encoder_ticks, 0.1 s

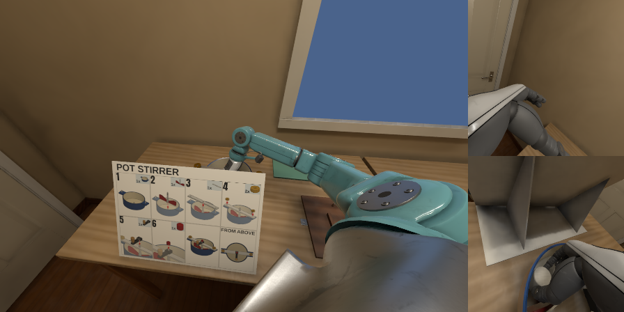R joints 39 50 -33 90 80 -89 -48, 423 -323 35, -23 -21 -95, 25 93 -26, 22, tips 15 21 124, 15 73 125, 6 44 66. L joints 80 37 -20 103 72 -83 80, 531 160 523, 18 -88 -45, -98 -18 -3, 96, tips 15 12 123, 21 -106 124, 4 -106 125. Torso joints 357. Base. Head -40 40. Camera 117 -55 553, 58 -49 -64, -64 -76 0
2488,2617,1671,3076,2955,1030,1499,22,15,21,124,15,73,125,6,44,66,2961,2469,1822,3218,2862,1105,2960,96,15,12,123,21,-106,124,4,-106,125,357,0,0,2048,1592,2504

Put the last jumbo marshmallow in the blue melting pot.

2488,2617,1671,3076,2955,1030,1499,26,15,18,124,15,75,125,6,44,66,2961,2469,1822,3218,2862,1105,2960,96,15,12,123,21,-106,124,4,-106,125,357,0,0,2048,1592,2504
